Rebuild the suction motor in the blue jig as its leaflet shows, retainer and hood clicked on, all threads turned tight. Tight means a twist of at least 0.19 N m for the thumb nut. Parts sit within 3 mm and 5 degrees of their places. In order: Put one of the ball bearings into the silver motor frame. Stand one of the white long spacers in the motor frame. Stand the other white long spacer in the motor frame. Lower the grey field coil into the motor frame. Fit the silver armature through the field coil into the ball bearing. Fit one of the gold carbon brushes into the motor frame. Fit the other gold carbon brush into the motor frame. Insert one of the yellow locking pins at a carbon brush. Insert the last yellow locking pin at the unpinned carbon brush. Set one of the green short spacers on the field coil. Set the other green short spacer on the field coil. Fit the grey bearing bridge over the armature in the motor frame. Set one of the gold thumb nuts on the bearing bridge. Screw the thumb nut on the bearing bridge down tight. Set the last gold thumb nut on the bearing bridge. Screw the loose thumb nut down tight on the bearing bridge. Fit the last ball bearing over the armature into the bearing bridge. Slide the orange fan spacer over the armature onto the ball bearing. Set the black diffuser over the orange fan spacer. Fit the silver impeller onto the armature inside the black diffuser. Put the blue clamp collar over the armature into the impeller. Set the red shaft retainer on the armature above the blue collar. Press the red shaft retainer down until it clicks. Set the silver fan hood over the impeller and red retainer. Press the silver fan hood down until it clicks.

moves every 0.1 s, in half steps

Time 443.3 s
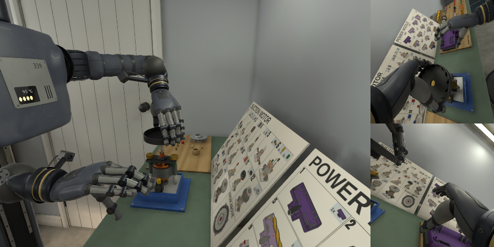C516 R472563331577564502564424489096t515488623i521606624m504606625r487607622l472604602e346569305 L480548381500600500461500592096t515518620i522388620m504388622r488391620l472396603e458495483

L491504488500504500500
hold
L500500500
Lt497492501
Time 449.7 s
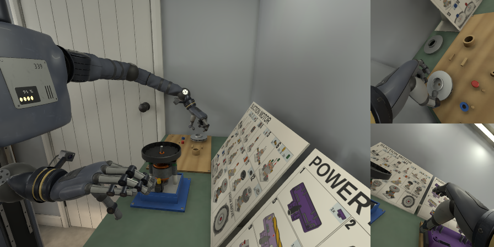C516 R472563331577564502564424489096t515488623i521606624m504606625r487607622l472604602e346569305 L517582494500600499416500554032t515486609i515421609m506457574r490460566l479461560e425502505

L502502507
hold
hold
L500514497
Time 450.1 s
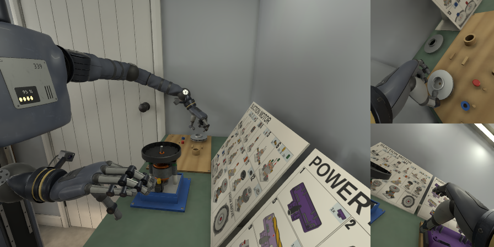C516 R472563331577564502564424489096t515488623i521606624m504606625r487607622l472604602e346569305 L517582494500600500416500554032t515486609i515421609m506457574r490460566l479461560e426502505

L500528497503500500500
L500532497
L500526497
L500524497
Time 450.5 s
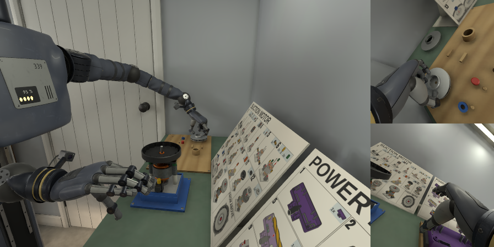C516 R472563331577564502564424489096t515488623i521606624m504606625r487607622l472604602e346569305 L517588493500600501416500554032t515486609i515421609m506457574r490460566l479461560e427504504

L501522498
L500514500
hold
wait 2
Lt501492498i501508499
